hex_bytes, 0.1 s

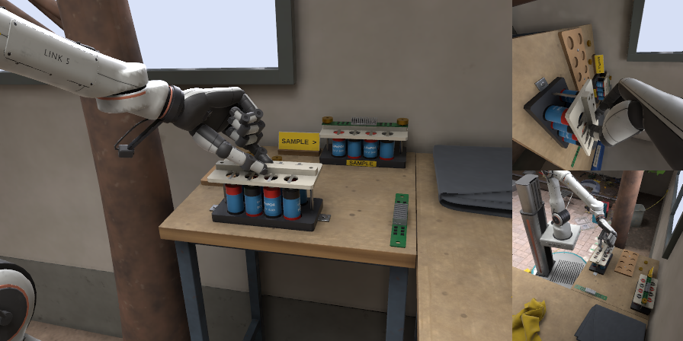R -12 326 803, 74 64 -22, 31 -2 95, 5, tips 21 47 176, 23 82 178, 9 64 89, -15 60 80, -31 59 72. Base. Camera 438, -3 39 92, 100 7 0

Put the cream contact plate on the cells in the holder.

81A800819800800800FFF800800800800800800800800800800800800800800800800800800
